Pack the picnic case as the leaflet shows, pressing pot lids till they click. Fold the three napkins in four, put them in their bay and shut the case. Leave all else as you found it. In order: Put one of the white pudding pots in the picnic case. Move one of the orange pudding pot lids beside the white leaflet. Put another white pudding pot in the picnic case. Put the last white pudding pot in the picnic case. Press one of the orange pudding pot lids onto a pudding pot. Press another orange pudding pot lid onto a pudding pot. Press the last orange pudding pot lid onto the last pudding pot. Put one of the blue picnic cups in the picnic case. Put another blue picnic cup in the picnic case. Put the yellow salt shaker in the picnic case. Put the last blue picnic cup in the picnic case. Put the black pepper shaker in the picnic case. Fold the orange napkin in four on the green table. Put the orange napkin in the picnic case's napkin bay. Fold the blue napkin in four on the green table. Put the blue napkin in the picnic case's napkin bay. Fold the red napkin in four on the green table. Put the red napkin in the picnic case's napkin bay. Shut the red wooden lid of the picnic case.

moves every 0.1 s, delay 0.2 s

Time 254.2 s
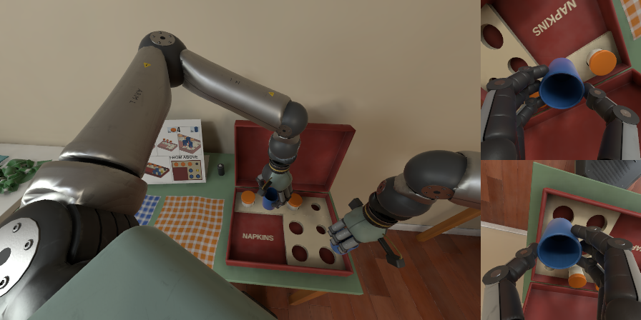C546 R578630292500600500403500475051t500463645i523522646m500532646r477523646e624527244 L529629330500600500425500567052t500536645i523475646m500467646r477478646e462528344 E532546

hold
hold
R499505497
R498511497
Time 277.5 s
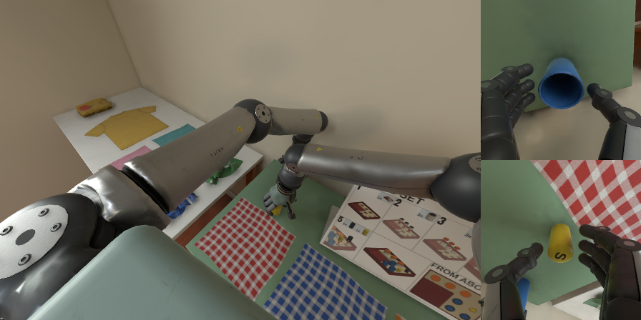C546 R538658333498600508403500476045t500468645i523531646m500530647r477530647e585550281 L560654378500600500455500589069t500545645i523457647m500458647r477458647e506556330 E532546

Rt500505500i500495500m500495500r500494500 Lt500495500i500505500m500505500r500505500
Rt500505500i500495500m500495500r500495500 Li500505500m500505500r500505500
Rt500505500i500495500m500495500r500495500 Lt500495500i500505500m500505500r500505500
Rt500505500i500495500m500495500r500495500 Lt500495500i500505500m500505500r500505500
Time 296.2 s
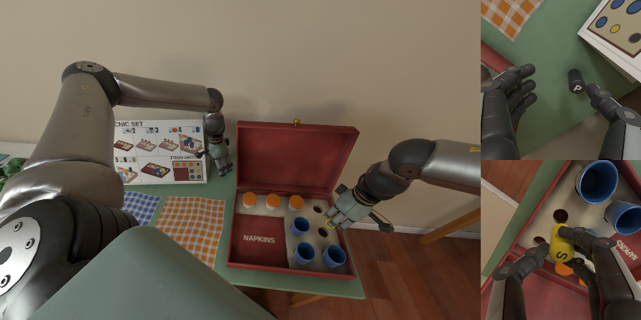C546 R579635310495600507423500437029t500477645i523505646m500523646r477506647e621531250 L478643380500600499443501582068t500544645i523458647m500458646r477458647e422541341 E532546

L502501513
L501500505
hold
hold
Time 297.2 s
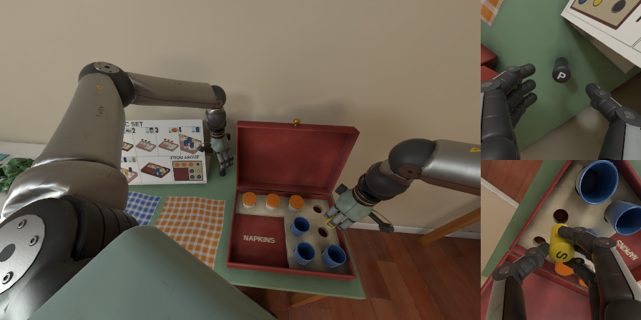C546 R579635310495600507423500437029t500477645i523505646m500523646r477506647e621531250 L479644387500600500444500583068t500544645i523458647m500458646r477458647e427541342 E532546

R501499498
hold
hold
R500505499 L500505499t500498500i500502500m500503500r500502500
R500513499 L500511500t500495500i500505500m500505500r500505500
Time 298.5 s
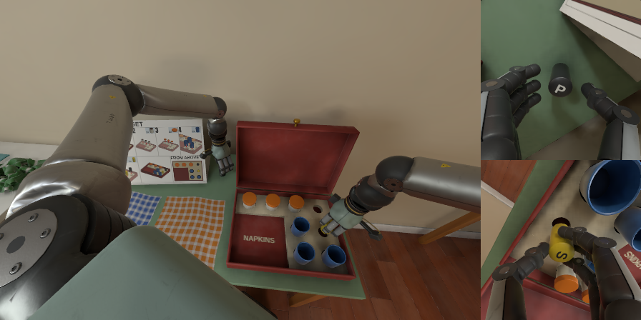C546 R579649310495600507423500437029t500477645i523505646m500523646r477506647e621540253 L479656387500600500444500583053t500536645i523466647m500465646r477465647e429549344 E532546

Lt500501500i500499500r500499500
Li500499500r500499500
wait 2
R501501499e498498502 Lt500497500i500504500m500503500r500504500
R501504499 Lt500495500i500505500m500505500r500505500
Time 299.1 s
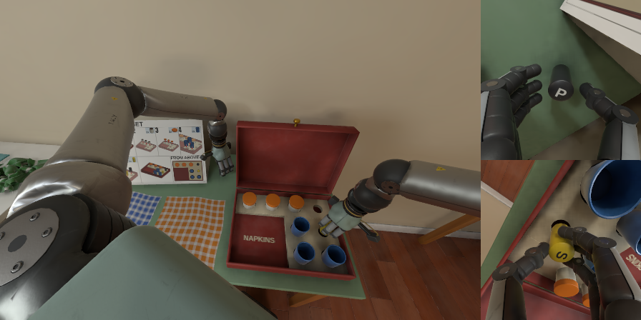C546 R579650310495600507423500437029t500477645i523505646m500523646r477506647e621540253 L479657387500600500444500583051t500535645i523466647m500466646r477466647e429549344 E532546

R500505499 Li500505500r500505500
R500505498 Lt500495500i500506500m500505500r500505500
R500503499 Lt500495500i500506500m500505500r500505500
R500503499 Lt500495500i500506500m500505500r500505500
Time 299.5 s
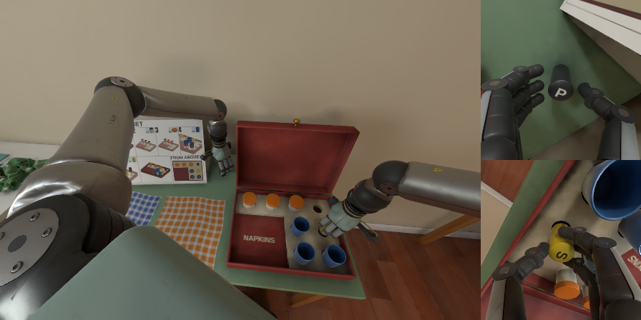C546 R579652310495600507423500437029t500477645i523505646m500523646r477506647e621541254 L479657387500600500444500583044t500532645i523470647m500470646r477470647e429549344 E532546

R500503499 Lt500495500i500506500m500505500r500505500
R500503499 Lt500495500i500506500m500505500r500505500
R500503499 Lt500495500i500506500m500505500r500505500
R500504498 Lt500501500i500506500m500500501r500505500
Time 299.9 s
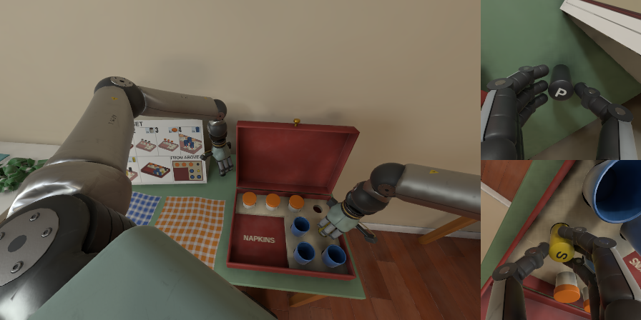C546 R579653310495600507423500437029t500477645i523505646m500523646r477506647e621542254 L479657387500600500444500583033t500527645i523477647m500476646r477476647e429549344 E532546

R500504498 Lt500501500i500506500m500499500r500505500
R500503499 Li500506500r500505500
R501503499 Li500506500r500505500
R501503498 Li500506500r500505500
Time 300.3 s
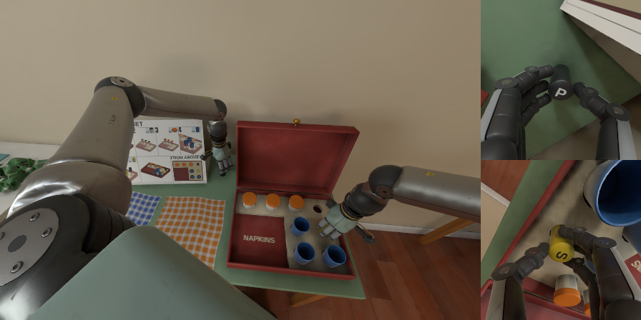C546 R579655310495600507423500437029t500477645i523505646m500523646r477506647e621543255 L479657387500600500444500583033t500526645i523484647m500476647r477482647e429549344 E532546

R500501498 Li500506500r500505500
Li500506500m500501500r500505500
Li500506500r500505500
Lr500505500
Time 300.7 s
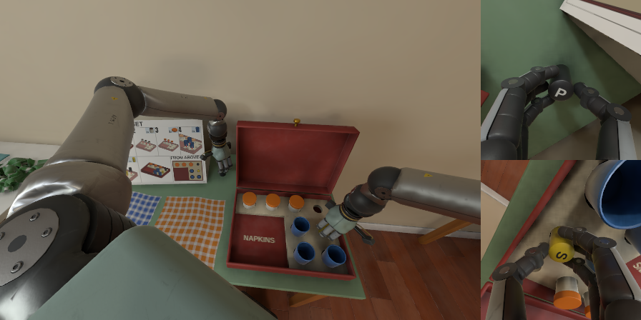C546 R579656310495600507423500437029t500477645i523505645m500523646r477506647e621544255 L479657387500600500444500583033t500526645i523490647m500475647r477487647e429549344 E532546

Rt500506498i500501501m500494498r500499500 Lr500506500
Rt500502499m500498499 Li500502499r500503500
Rt500499500i500501500m500501500r500501500 Lt500495499i500504498m500503499r500501499
Lt500493498m500504499r500501498
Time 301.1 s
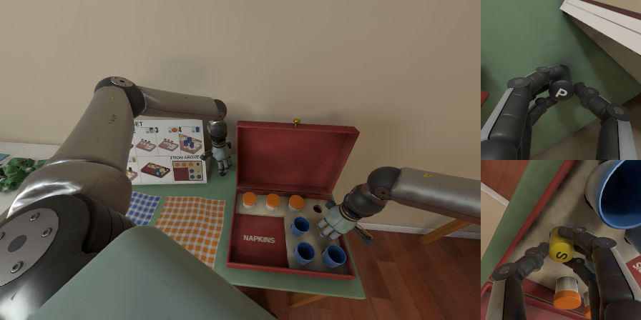C546 R579656310495600507423500437029t500477645i523506646m500524646r477506647e621544255 L479657387500600500444500583033t500527645i523494648m500476647r477493647e429549344 E532546

Rt500499500i500501500m500501500r500501500 Li500504498
Rt500499500i500502500m500501500r500502500
Rt500497500i500504500m500503500r500504500 Lt500493498i500505498m500504499r500502499
Rt500493500i500512500m500506500r500511500 Lt500492498m500505499
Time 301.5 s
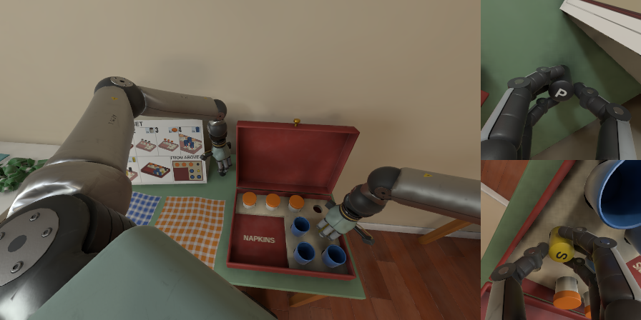C546 R579656310495600507423500437032t500475645i523506646m500525646r477507647e621544255 L479657387500600500444500583030t500525644i523495647m500477647r477493646e429549344 E532546

Rt500490500i500522500m500509500r500518499
Ri500527500m500509500r500525499 Lm500506498r500503499
Rt500495500i500518501m500506500r500519500 Lm500507498
Rt500499500i500507501m500502500r500509501
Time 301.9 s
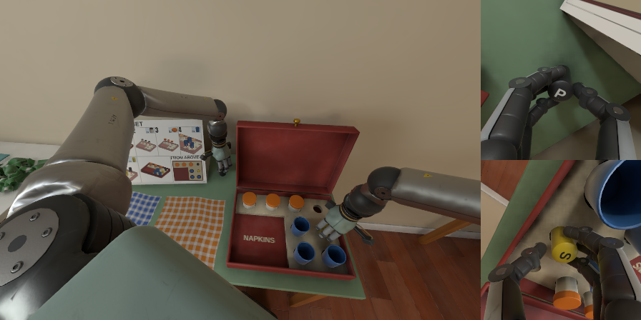C546 R579657310495600507423500437045t500468645i523520646m500532646r477518646e621544255 L479657387500600500444500583029t500524644i523497646m500477647r477493645e429549344 E532546

Rt500501500i500499501m500499500r500501501
Rt500502500m500498500
Rt500503500m500497500r500498500
Rt500502500m500497500
Rm500497500
Rm500497500 L500497499
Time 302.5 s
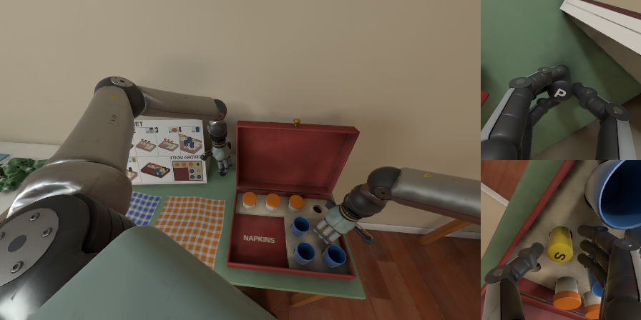C546 R579657310495600507423500437047t500468645i523530647m500532646r477530647e621544255 L479657387500600500444500583029t500524644i523497646m500477647r477494645e429549344 E532546

R500493499 L500492498
R500486499 L500486496
R501481498 L499482490
R501479497 L498480482
R503478496 L498479473r500501500
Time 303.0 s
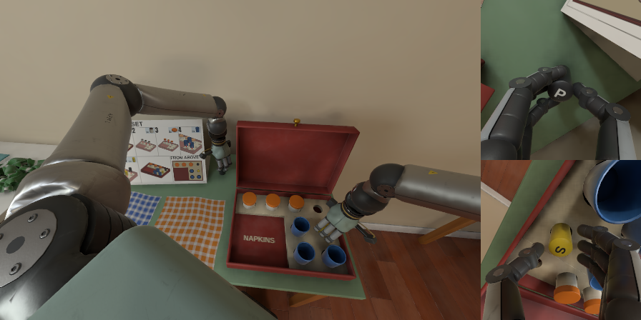C546 R579652310495600507423500437045t500468645i523530647m500530647r477530647e621541253 L479652385500600500444500583029t500524644i523497646m500477647r477494645e426547343 E532546

R506480493499499500500 L498480465
R511480489499498499500 L498482459t500492498m500508498
R516480485498497498500e505483487 L497483454r500502500
R522480479497496498500e507483482 L497483452
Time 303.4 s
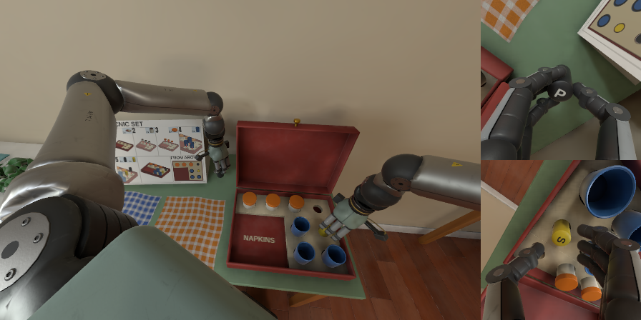C546 R582643308496600506424501436045t500468645i523530647m500530647r477530647e623535249 L478644371501600501444500583029t500524644i523497646m500477647r477494646e417544339 E532546

R526480475497495498500e510484477 L497483452t500491497m500509498r500503499e487494491
R529482473497494498500 L500483451t500489496i500504498m500509497
R529484471498494497500 L506484453499499500500m500510497r500503498
R528488469498495498500 L519488460499496501500r500504499
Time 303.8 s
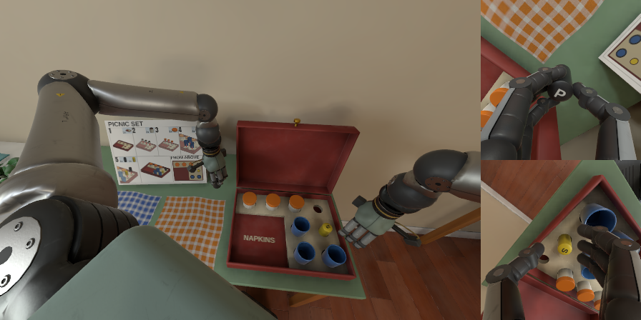C546 R593634298498600502428500430045t500468645i523530647m500530647r477530647e628528239 L477637351501600501444500583029t500523644i523498646m500477647r477494646e409543335 E532546

R528492467498495499500 L533490468499493500500t500489497i500504499m500511497e535480514
R529496466499495499500e512498463 L542493474499491500500e547477518
R528498464500495499500e511500461 L546494479500491500500t500490498i500502500m500510497r500502499e552484517
R526498465500495500500e510502461 L547496481500491500500t500489497i500503499m500511497r500503499e554490515
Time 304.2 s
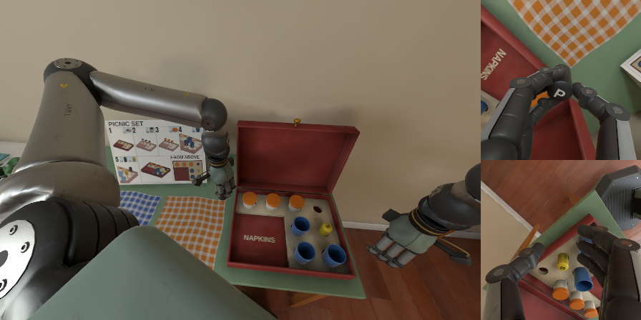C546 R605630284500600500434500425045t500468645i523530647m500530647r477530647e633526224 L489632337500600500436500577029t500523644i523499646m500477647r477495646e421536339 E532546

R523498467500496500500 L546496484500490500500
R520498472500497500500 L547497489500490500500
R517499477499497499500 L548499493500490499500t500490497i500502499r500502499
R512499483 L549500496500490499500t500493498i500501500m500509497r500501499
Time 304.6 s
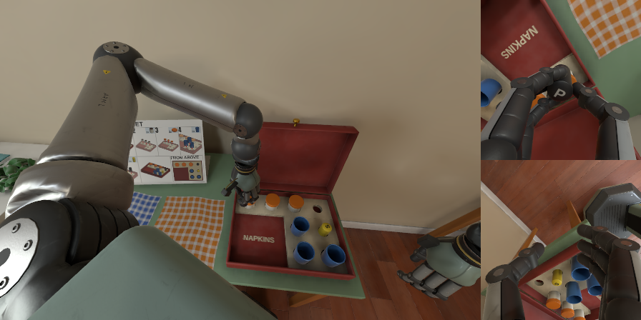C546 R616630271500600501439500421045t500468645i523530647m500530647r477530647e637528206 L510631330499600500426499567029t500523645i523499646m500477647r477495646e444532345 E532546

R507498488499498500500 L549500498500490499500e549499498
R503499494500499500500 L548500498500490499500e549493493
R500499498 L548499498500489499500i500501499e549491489
L548499498500489500500t500491497m500510497e547497488
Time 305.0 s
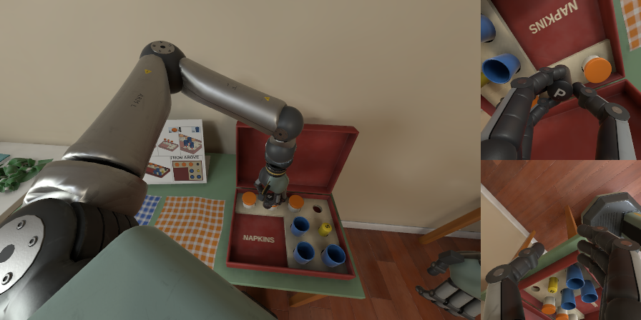C546 R620630265500600500442500419045t500468645i523530647m500530647r477530647e638530199 L532632329500600500416500554029t500523645i523498646m500477646r477495646e466531344 E532546

L548499498500490500500t500493498e546504487
L545500500500491499500e541507487
L541501502501491499500
L536501504501493499500t500492497i500501500
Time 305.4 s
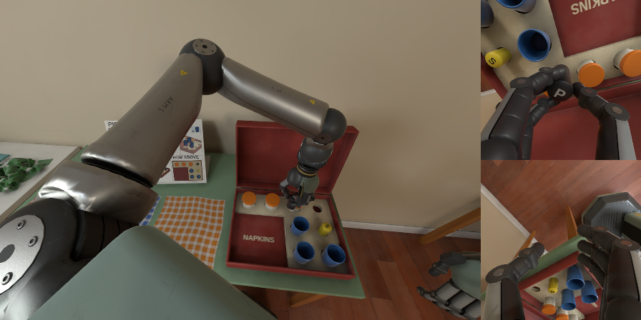C546 R620630266500600500441500419045t500468645i523530647m500530647r477530647e637530200 L554632328499600499409500540029t500523645i523498646m500477646r477495646e486531339 E532546

L533501505500494499500
L531502508500494499500
L529503509501495499500t500493498
L527502509501496499500
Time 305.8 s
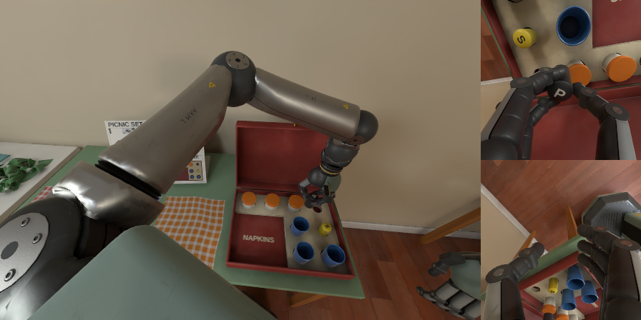C546 R619630266500600500441500419045t500468645i523530647m500530647r477530647e637530200 L569633331500600500405500531029t500523644i523498646m500477646r477495646e499535332 E532546

L524502509500496500500
L518502506500497500500
L512501504501498499500
L505499502r500501500
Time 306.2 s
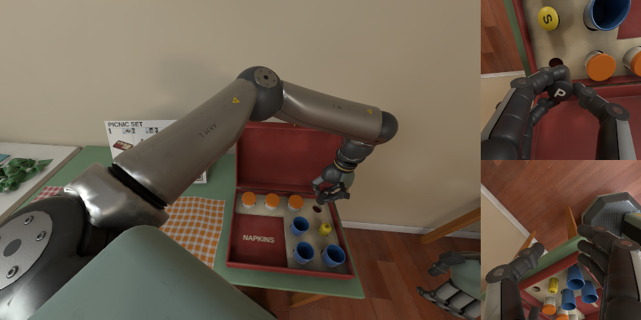C546 R619630266500600500441500419045t500468645i523530647m500530647r477530647e637530200 L580634335499600499403500525029t500523644i523498646m500477646r477495646e510539325 E532546

hold
hold
hold
L499499500
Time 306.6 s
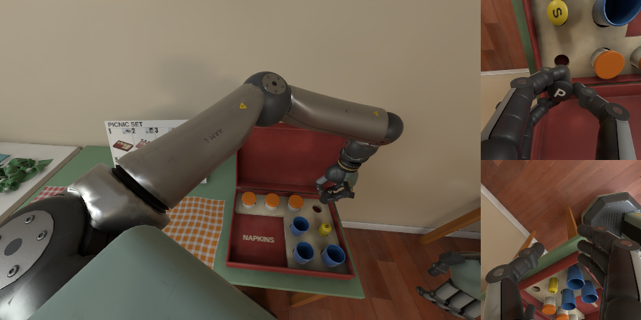C546 R619630266500600500441500419045t500468645i523530647m500530647r477530647e637530200 L582634335500600500403500524029t500523644i523498646m500477646r477495646e511540324 E532546

hold
R498499500
R497498500
hold
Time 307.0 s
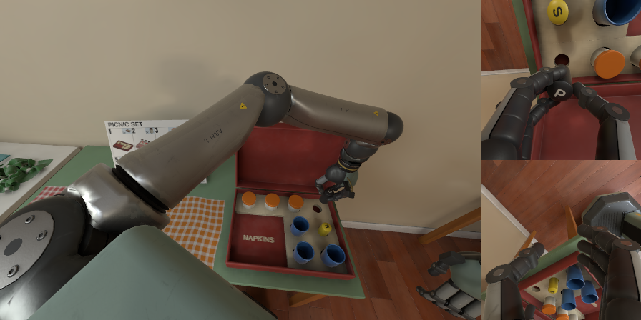C546 R619630266500600500441500419045t500468645i523530647m500530647r477530647e637530200 L582634336500600500403500524029t500523644i523498646m500477646r477495646e511540324 E532546

hold
hold
L498505499
L498512500
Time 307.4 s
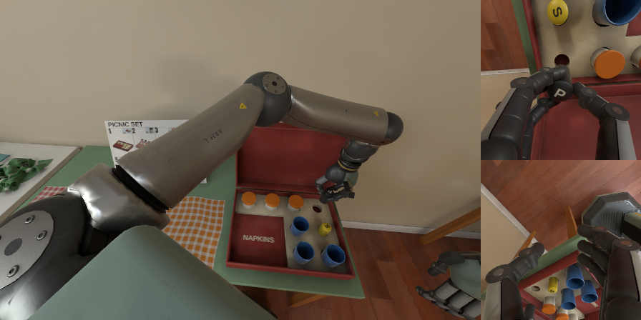C546 R619630266500600500441500419045t500468645i523530647m500530647r477530647e637530200 L582634336500600500403500524029t500523644i523498646m500477646r477495646e511540324 E532546

L498517500i500499500
L498518500
L498517500
L497516500
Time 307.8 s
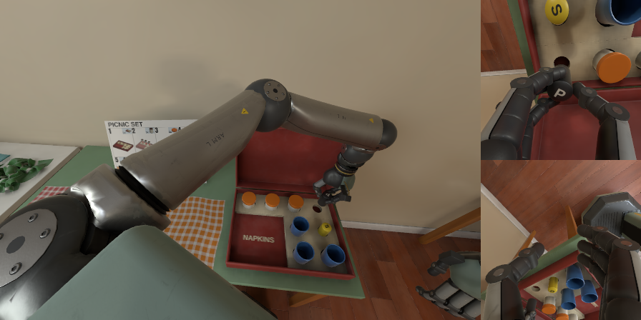C546 R619630266500600500441500419045t500468645i523530647m500530647r477530647e637530200 L582641336500600500403500524029t500523644i523498646m500477646r477495646e512544324 E532546

L498513500
L498510499
L498505499
Le504500496
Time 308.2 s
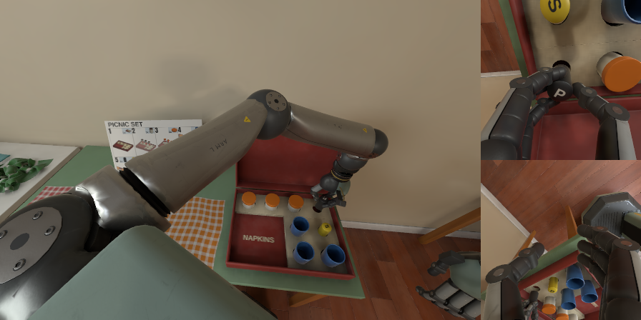C546 R619630266500600500441500419045t500468645i523530647m500530647r477530647e637530200 L582648336500600500403500524029t500523644i523498646m500477646r477495646e513548324 E532546

hold
hold
hold
hold
L498499500
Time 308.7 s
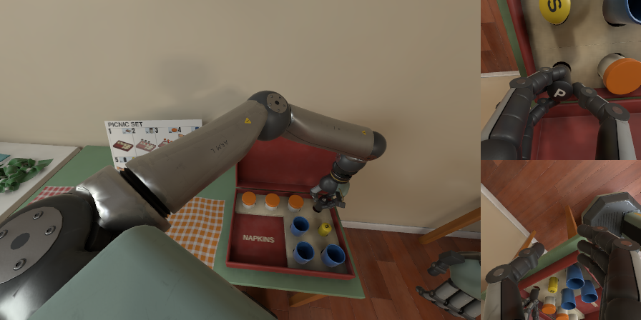C546 R619630266500600500441500419045t500468645i523530647m500530647r477530647e637530200 L582648336500600500403500524029t500523644i523498646m500477646r477495646e513548324 E532546

L497499501
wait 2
L498499499
hold
L498500499
L498503499
L499505499
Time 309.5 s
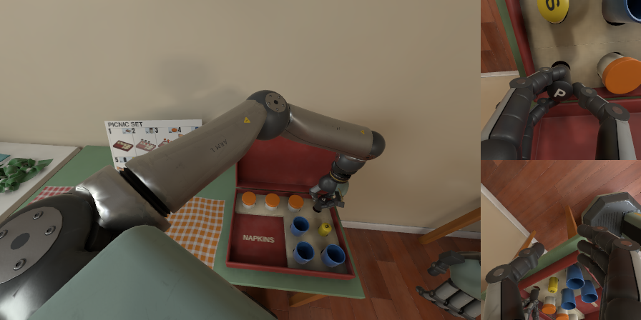C546 R619630266500600500441500419045t500468645i523530647m500530647r477530647e637530200 L581648336500600500403500524029t500523644i523498646m500477646r477495646e512548324 E532546

L499505499
L499504499
L498504500
L498504500
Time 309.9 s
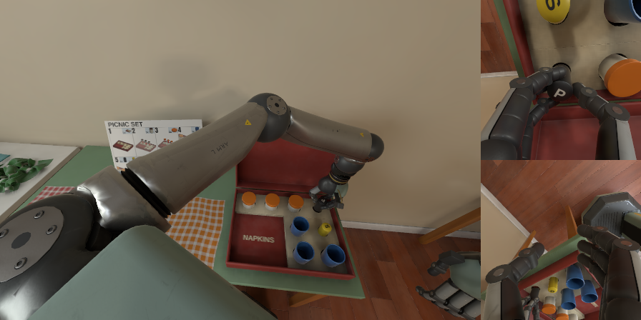C546 R619630266500600500441500419045t500468645i523530647m500530647r477530647e637530200 L582651336500600500403500524029t500523644i523498646m500477646r477495646e513550324 E532546

L498504499
L499503499
L498503499
L498504499
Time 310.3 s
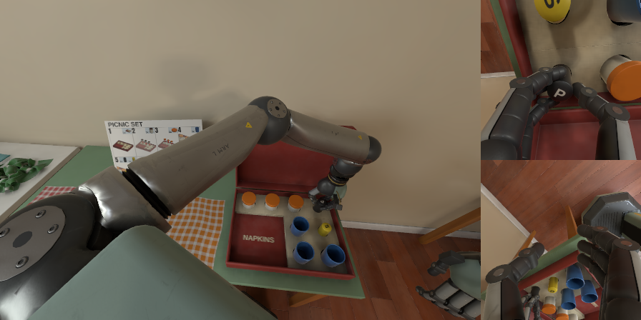C546 R619630266500600500441500419045t500468645i523530647m500530647r477530647e637530200 L582653336500600500403500524029t500523644i523498646m500477646r477495646e513551324 E532546

L498504500
L498503500
hold
hold
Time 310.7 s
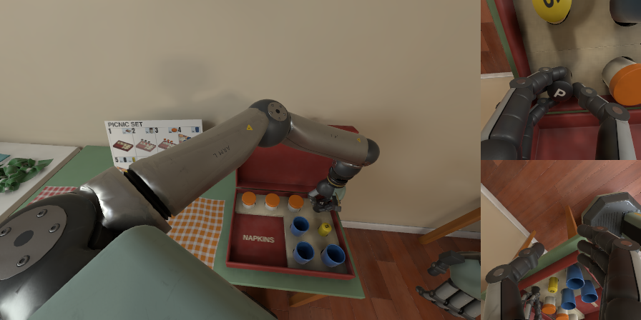C546 R619630266500600500441500419045t500468645i523530647m500530647r477530647e637530200 L582655336500600500403500524029t500523644i523498646m500477646r477495646e513553324 E532546

Lt500494498i500499501m500508498
Lt500497499m500504499r500501500
Lt500501500i500499500m500499500r500499500
hold
Lt500501500m500499500
Lt500501500i500498500r500498500
Lt500503500i500496500m500498500r500497500
Lt500506500i500490500m500494500r500491500
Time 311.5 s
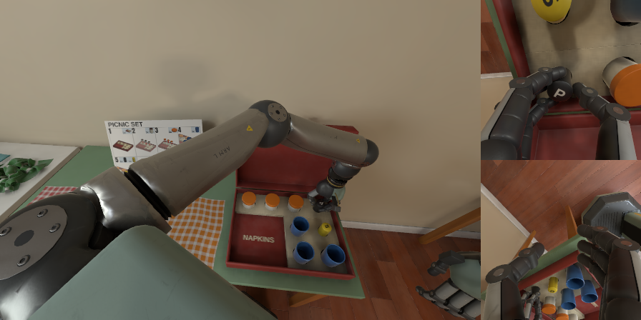C546 R619630266500600500441500419045t500468645i523530647m500530647r477530647e637530200 L582655336500600500403500524032t500525645i523498646m500475647r477494646e513553324 E532546

Lt500510500i500483500m500489500r500482500
Lt500510500i500480500m500487499r500479500
Lt500507500i500474500m500489499r500474499
Lt500503500i500472498r500478498
